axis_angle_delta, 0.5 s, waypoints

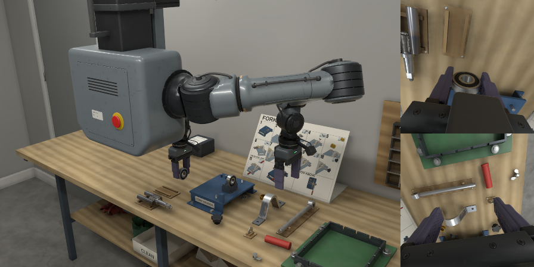R 395 -296 206, 0 0 -100, -100 -1 0, 94. L 386 201 90, 0 0 -100, 100 0 0, 51. Base. Camera -702 -908 818, 70 63 -34, 67 -75 -3

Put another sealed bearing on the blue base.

right position: 0.0 0.0 0.0; rotation: 0.99 -0.17 -0.03 0.1
left position: 6.6 -14.9 5.9; gripper: 3.9
base: 0.0 0.0 0.0
